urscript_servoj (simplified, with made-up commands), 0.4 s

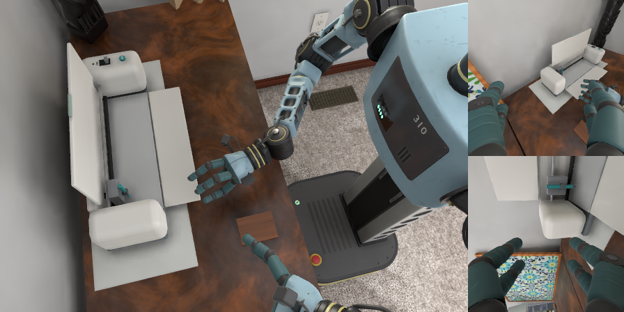R joints 8 29 -51 116 -46 -43 -108, 513 -43 159, 95 27 -15, -15 -2 -99, 64, tips 19 -40 131, 19 40 131, -19 40 131, -19 -40 131. L joints 38 90 -22 132 -85 39 -87, 488 208 398, 69 -56 -46, -65 -76 -5, 112, tips 19 66 131, 19 -66 131, -19 -66 131, -19 66 131. Torso joints 677. Camera 501 254 972, -9 -40 -91, -97 23 0
right: servoj([0.1337, 0.5040, -0.8876, 2.0169, -0.7967, -0.7418, -1.8887])
right: rq_move(108)
right: set_thumb([0.019, -0.040, 0.131])
right: set_index([0.019, 0.040, 0.131])
right: set_middle([-0.019, 0.040, 0.131])
right: set_ring([-0.019, -0.040, 0.131])
left: servoj([0.6576, 1.5750, -0.3907, 2.2997, -1.4817, 0.6818, -1.5199])
left: rq_move(0)
left: set_thumb([0.019, 0.066, 0.131])
left: set_index([0.019, -0.066, 0.131])
left: set_middle([-0.019, -0.066, 0.131])
left: set_ring([-0.019, 0.066, 0.131])
set_torso([0.677])

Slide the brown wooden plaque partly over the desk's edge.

right: servoj([0.2550, 0.1379, -0.9342, 1.8693, -0.4176, -1.2784, -2.1886])
right: set_index([0.019, 0.041, 0.131])
right: set_middle([-0.019, 0.041, 0.131])
right: set_ring([-0.019, -0.041, 0.131])
left: servoj([0.6560, 1.5777, -0.3922, 2.3002, -1.4794, 0.6765, -1.5225])
